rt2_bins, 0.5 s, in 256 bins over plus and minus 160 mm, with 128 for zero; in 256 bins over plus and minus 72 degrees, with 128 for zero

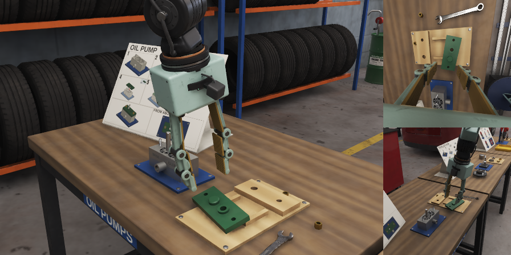R 821 105 95, 15 16 -98, -78 -59 -21, 70. Base. Camera 873 -644 467, -10 93 -34, 99 11 -1

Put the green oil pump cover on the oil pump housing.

0 142 102 115 129 126 124 153 128 128 128
